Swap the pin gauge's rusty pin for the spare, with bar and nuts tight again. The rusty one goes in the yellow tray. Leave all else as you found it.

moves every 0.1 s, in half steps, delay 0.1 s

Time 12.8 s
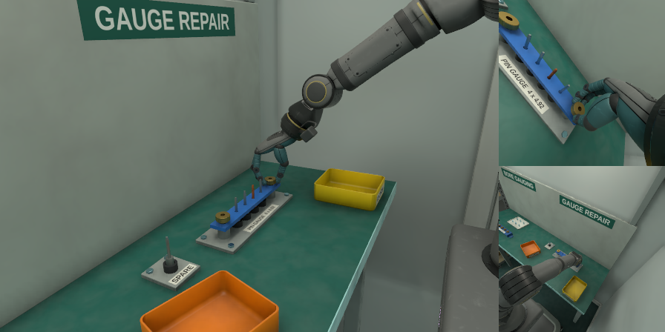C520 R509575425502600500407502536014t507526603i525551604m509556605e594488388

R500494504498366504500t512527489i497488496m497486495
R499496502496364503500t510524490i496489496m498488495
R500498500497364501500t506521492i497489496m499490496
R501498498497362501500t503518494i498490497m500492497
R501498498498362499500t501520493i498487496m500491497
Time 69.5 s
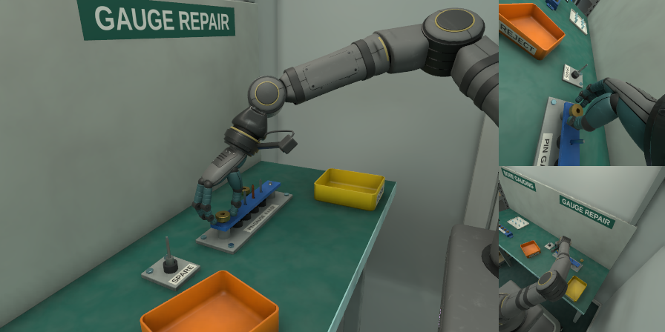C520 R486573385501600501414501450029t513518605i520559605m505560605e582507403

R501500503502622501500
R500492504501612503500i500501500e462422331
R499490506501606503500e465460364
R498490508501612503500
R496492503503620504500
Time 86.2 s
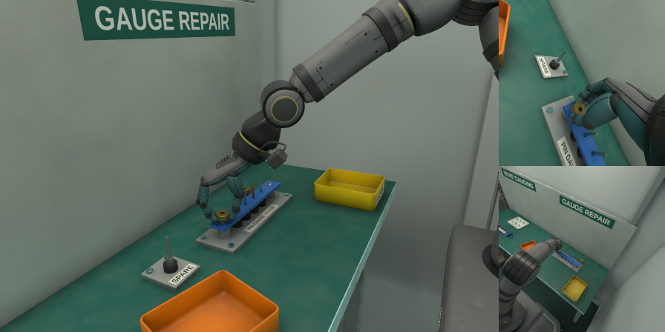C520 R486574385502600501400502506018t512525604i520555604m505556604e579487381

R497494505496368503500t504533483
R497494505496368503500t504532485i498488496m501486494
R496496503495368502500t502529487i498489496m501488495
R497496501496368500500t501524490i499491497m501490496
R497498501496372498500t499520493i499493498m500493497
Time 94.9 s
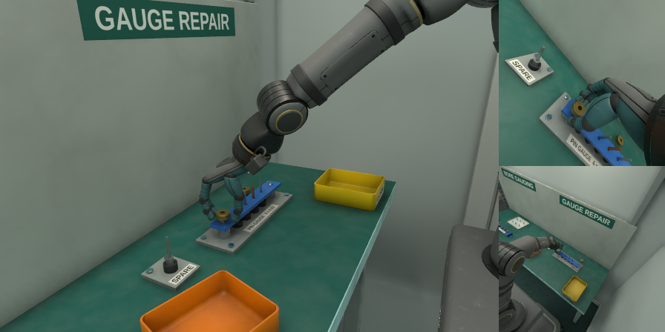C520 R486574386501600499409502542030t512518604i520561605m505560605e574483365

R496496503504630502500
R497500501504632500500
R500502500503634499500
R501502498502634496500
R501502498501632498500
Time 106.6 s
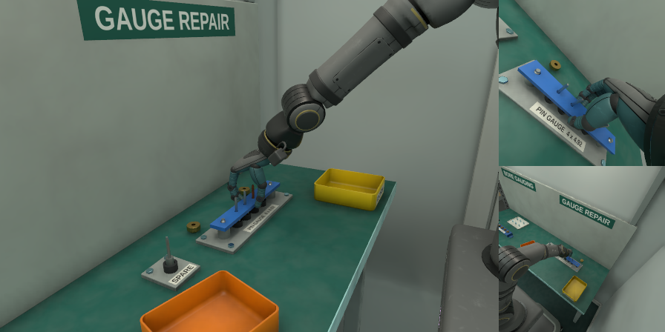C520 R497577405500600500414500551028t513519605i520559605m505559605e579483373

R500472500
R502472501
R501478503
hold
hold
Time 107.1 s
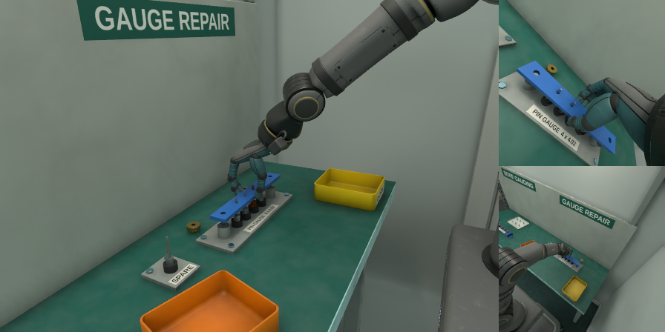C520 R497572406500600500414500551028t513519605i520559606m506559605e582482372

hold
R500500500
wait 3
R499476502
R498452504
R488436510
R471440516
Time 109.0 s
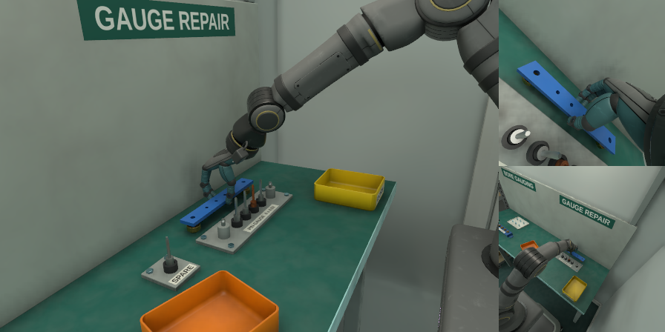C520 R482580414500600500414500552028t513519605i520559606m506559605e570492383

hold
hold
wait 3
R500500500t500506499i499497499m500497499
Rt499500500i500499500m500499500
Rt500499500i500501500m500501500
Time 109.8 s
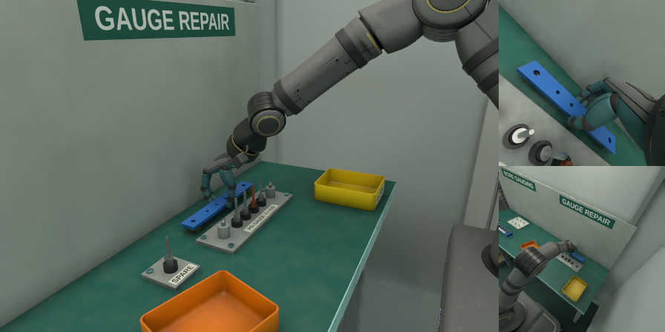C520 R482581414500600500414500552028t513518605i520559606m506559605e570493383

Rt500499500i500502500m500502500
Rt500498500i500503500m500503500
Rt500498500i500503500m500503500
Rt500495500i500507500m500506500
hold
Ri500504500
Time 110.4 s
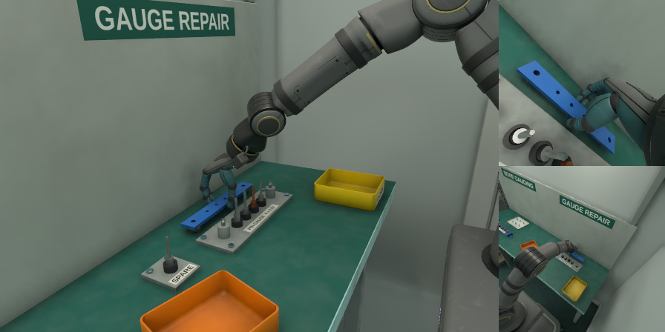C520 R482581414500600500414500552036t512515605i520563606m506563605e569493383

Rt500499500
hold
hold
R500486500
R500460500
R507432499
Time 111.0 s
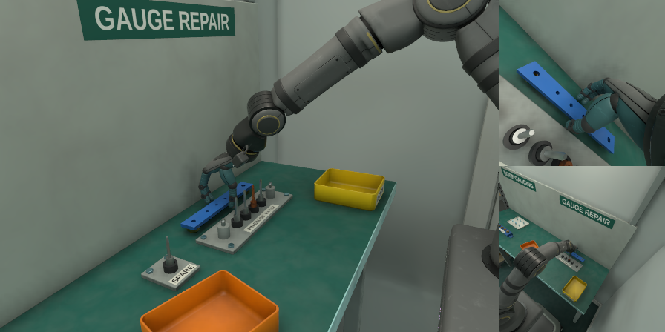C520 R482581414500600500414500552043t512512605i520567606m506567605e570493383

R520412497
R544418489
R576442479498498499500
R590484475
R578528480500498500500
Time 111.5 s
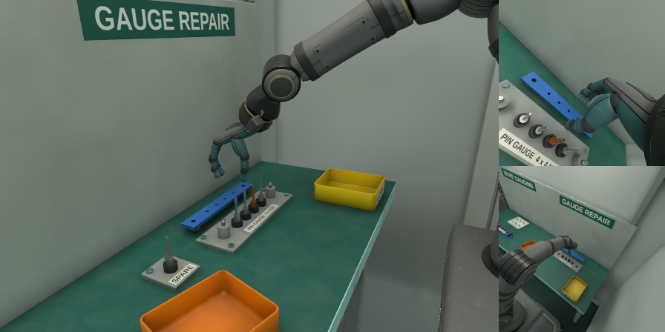C520 R489565412500600500414500552043t512512605i520567606m506567605e580485378

R550558486500498500500
R523570494
R508562497
R503548499
R502528501
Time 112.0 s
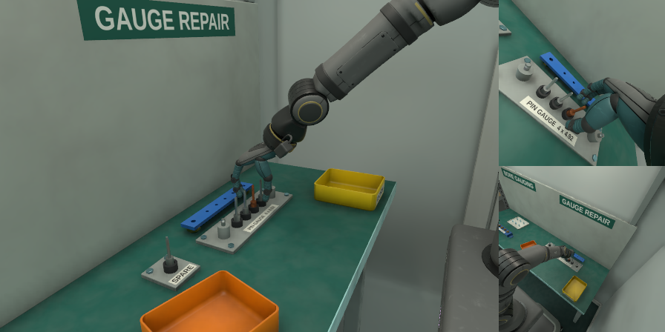C520 R499575409500600500414500550043t512512605i520567606m506567605e582482374

hold
R499504502
hold
hold
hold
hold
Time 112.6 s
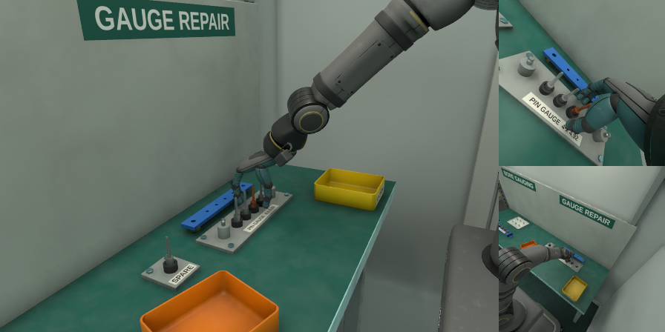C520 R499579409500600500414500550043t512512605i520567606m506567605e580483374

hold
Rt500506500i500494500m500495500
hold
Rt500506500i500494500m500495500
Rt500506500i500493500m500495500
Rt500505500i500493500m500495500
Rt500505500i500493500m500495500
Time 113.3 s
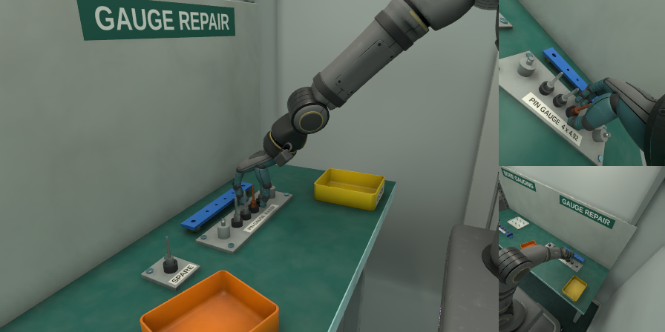C520 R499579409500600500414500550028t512519605i520559606m506560605e580483374

Rt500506500i500493500m500495500
Rt500506500i500493500m500495500
Rt500506500i500493500m500495500
Rt500506499i499493499m500495500
Rt500506499i499493499m500495500
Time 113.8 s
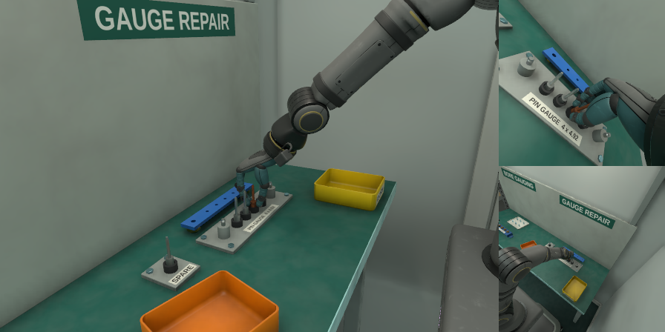C520 R499579409500600500414500550011t513527605i521548606m506553605e580483374

Rm500495500
Rt500501500i500499500m500494500
Rm500496500
Rt501506499i499496499m499499499
Rt501510497i498494498m499498498
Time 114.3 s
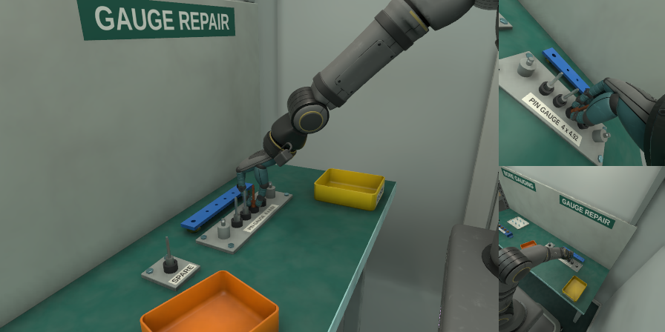C520 R499579409500600500414500550006t512528605i520546606m506548606e580483374

hold
Rt501510497i499493498m500496498
hold
hold
hold
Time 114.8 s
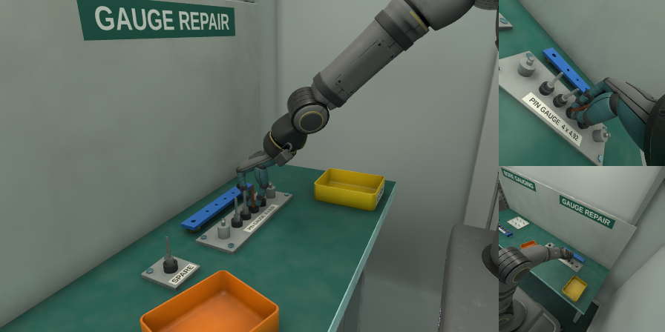C520 R499579409500600500414500550004t512530605i521544606m505548605e580483374

hold
R502482501
R502462501
R504434502
R507418504497500501500
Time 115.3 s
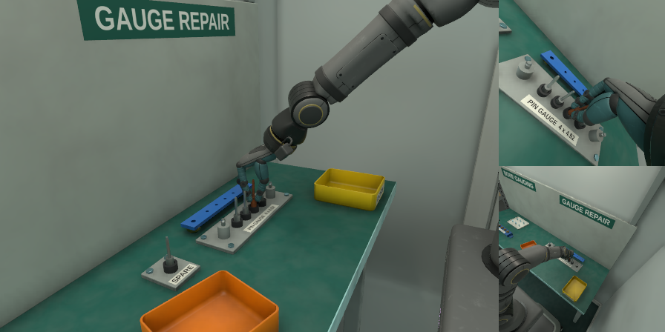C520 R500575409500600500414500551003t512530605i521543606m506548605e582483374

R532424512490504506500
R561440521483506511500
R587464532476510515500t502510497i498495498m499495498e582488486
R598482537473510517500t502512497i498494498e584494494
R606494539471512521500t502513496m500494498
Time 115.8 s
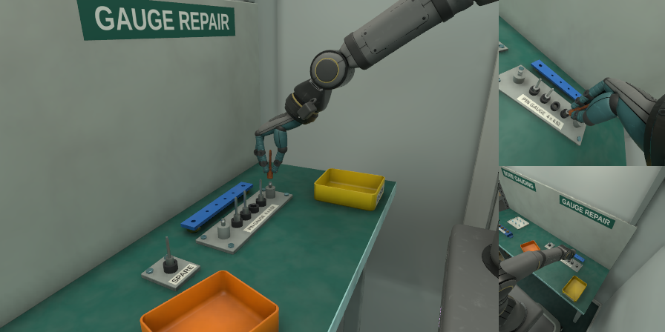C520 R508562412494600492415499553003t512530605i521543606m505548605e595479371

R614496541468514522500t502512496m500494497
R621496545467514524500i497493497m500493497
R625496545466514525500
R625500545466514525500
R622510543467514524500i498495498
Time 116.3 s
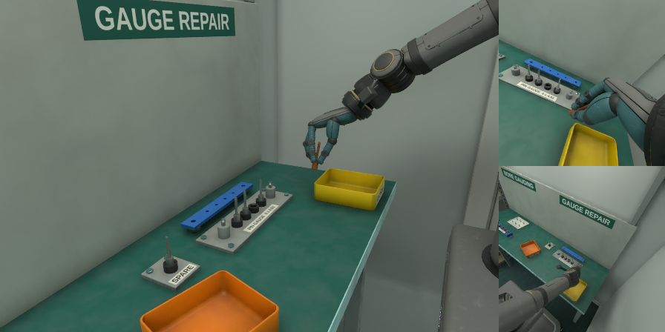C520 R535561420473591469422498563002t512531605i520542605m505548606e620484374

R605522537472512519500
R568540524481508510500
R532544512t503510496i499495498m500494497
R507534504
Rt502508498i499496499
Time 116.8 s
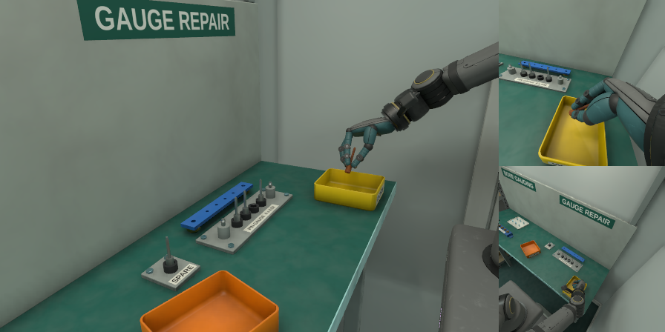C520 R552567425461582458427500568002t512531604i520542605m505549606e638495376

R497504501500500500500
hold
hold
hold
hold
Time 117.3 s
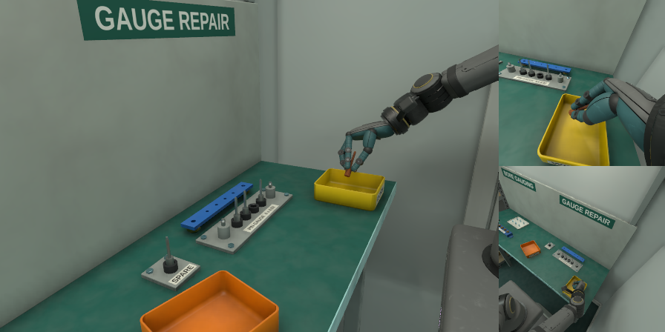C520 R552568425461582458427500568002t512530605i521542606m506549606e638496378

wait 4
R498520499
R498540499
R498554499
R499554502
R499544502
R499532502
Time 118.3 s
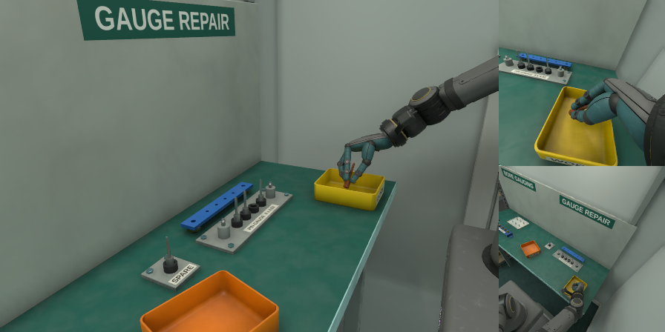C520 R552576425461582458427500568002t512530605i521542606m506549606e639499382

R500518500
hold
hold
hold
Rt502507498i499498499m500495498
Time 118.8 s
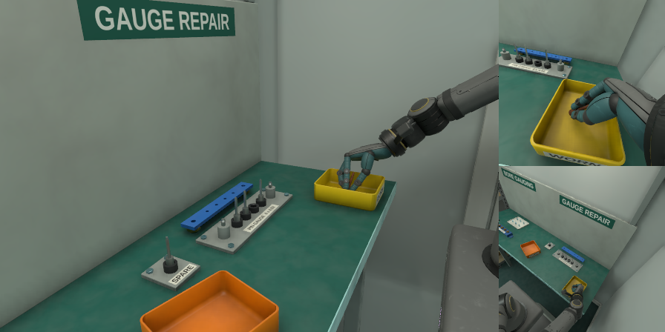C520 R552580425461582458427500568002t512530605i521542606m506548606e640502384

Rt501502500i500499500m500498500
Rt500499500i500501500m500501500
Rt500499500i500502501m500501500
Rt500499500i500503501m500502500
Rt500498500i501505501m500502500
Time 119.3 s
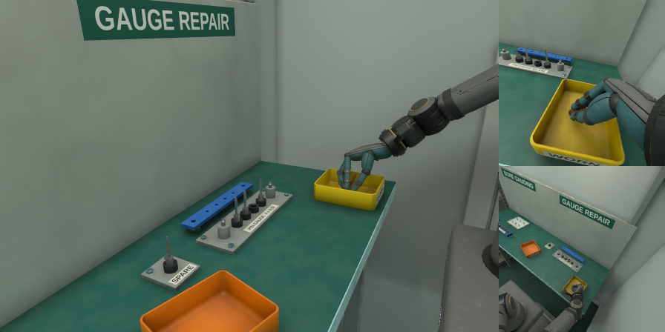C520 R552580425461582458427500568004t512528605i520541605m506550606e640502384

R497500501t501495499i500509500m500506499
Rt501491499i500513499m500510499
Rt501494499i500514499m500507499
Ri500510500m500502500
hold
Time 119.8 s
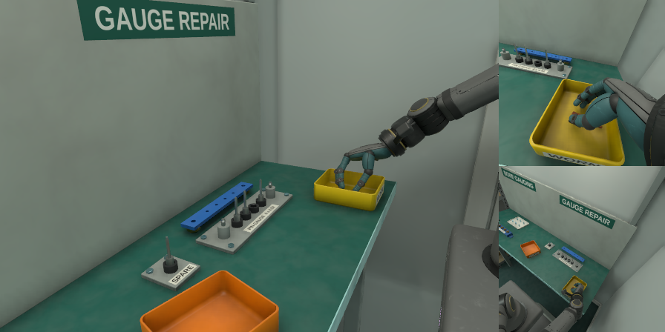C520 R552580425461582458427500568022t512521604i520553605m506559605e640502384

hold
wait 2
R501496503
R507478508
R512452515
R506420510
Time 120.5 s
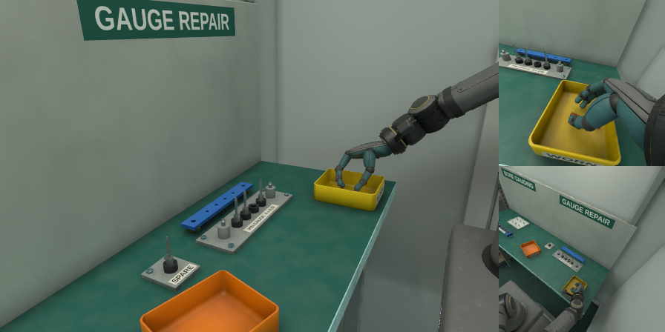C520 R553578426461582458427500568025t513521604i520558606m506558605e640501383

R492402498
R460412472501496498500
R430436448502494496500
R408462430504492497500
R398476422504492497500
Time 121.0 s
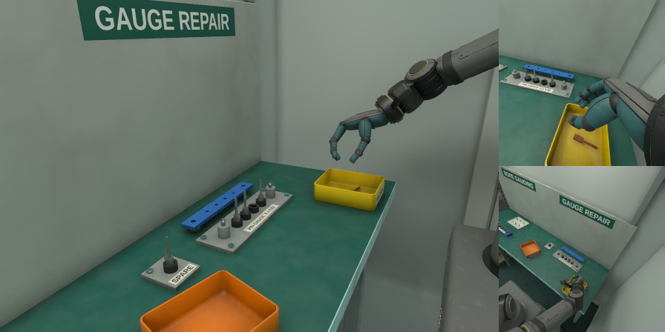C520 R546561421463583458425500566025t513521604i520558606m506558605e635492375

R395484420504494497500
R395486420505494496500
R395488420507492495500
R395492420510492494500
R395496420513492493500
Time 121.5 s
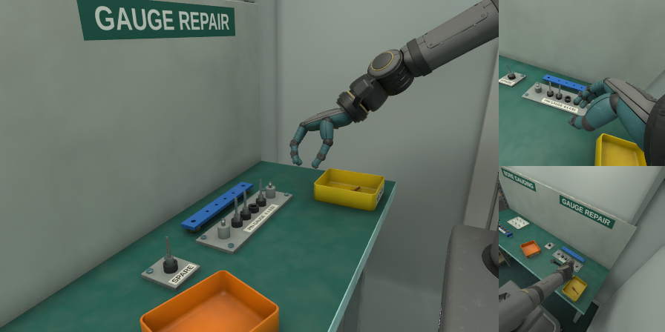C520 R525557406468586459422500563025t513521604i520558606m506558605e622484374

R397498421515492492500
R410500430514494491500
R424502442514496491500
R436504451513496493500
R442504456513496493500
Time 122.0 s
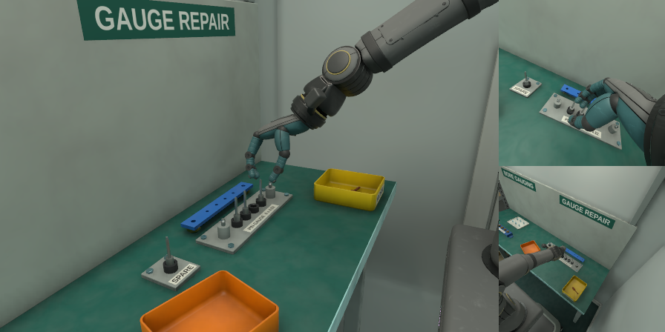C520 R503558390477592468419500558025t513521604i520558606m506558605e601478367

R447504459513496493500
R451502461513496493500
R452504462513496493500
R451506463513496493500
R437510452517496489500
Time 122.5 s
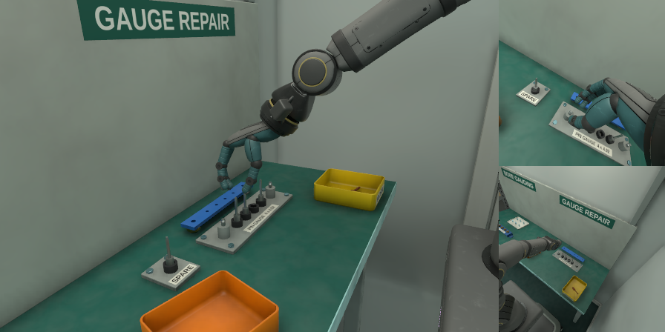C520 R492559381483596476417500556025t513521604i520558606m506558605e590477361

R418514437523494487500
R404518425529494484500
R398522420532494483500
R413536430528494485500e397550494
R432556444522494489500
